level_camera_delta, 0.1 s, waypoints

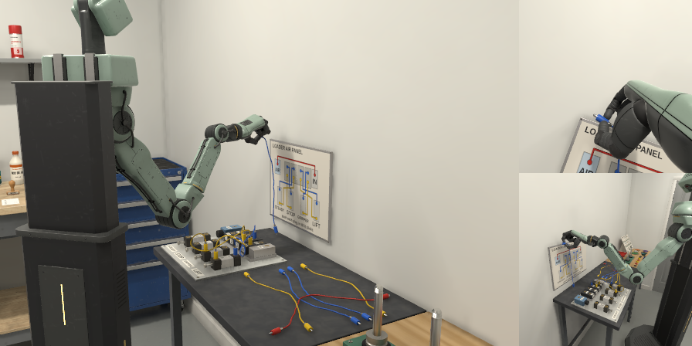R 13 241 2020, 48 58 66, 60 -77 24, 0, tips 26 42 129, 24 67 131, 8 54 76, -14 52 67. Base. Camera 651, 0 19 98, 100 0 0

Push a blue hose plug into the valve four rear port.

R497500504500499500500t500507497i501494497m500500499r500500500 B500500501
